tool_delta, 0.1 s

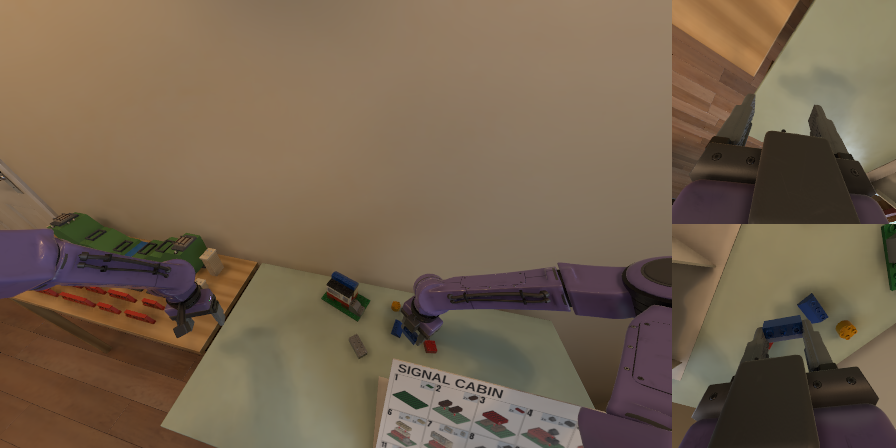R 230 681 297, 0 100 0, -55 0 84, 46. L -370 626 302, 0 100 0, 98 0 20, 73. Base. Camera 768, 0 65 76, 100 0 0

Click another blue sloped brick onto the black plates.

R511538481500500547490 L500500500 B500500500
